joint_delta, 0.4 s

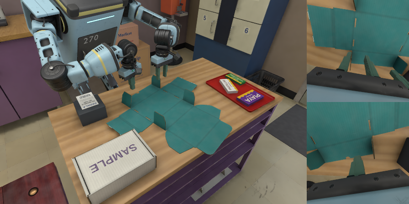R joints 95 25 -73 107 71 -99 77, 455 -67 83, 0 5 -100, 0 -100 -5, 0. L joints 98 22 -70 94 72 -102 60, 521 85 107, 1 -2 -100, -10 -100 2, 39. Torso joints 387. Base. Camera 1073 -582 624, -53 57 -63, 74 67 0

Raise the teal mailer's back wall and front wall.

R497414467480475477565500 L560477450380506543097541 B500500500
